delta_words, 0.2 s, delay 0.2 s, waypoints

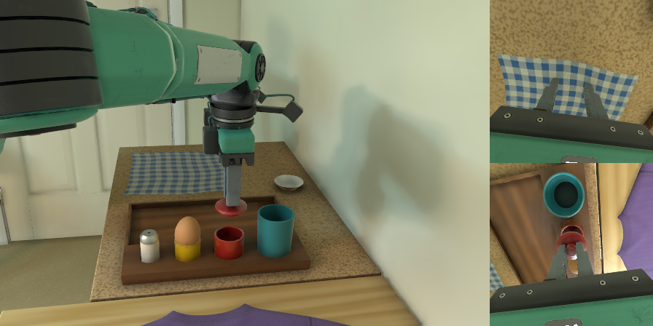R -11 336 660, 0 100 0, 18 0 -98, 16. L -44 420 1044, -2 100 0, 15 0 -99, 41. Base. Camera 462, 1 39 92, 100 -3 0

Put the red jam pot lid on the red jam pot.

R left 2 down 29 near 3 tipaway 0 close 7 L right 0 tipaway 0 B500500500
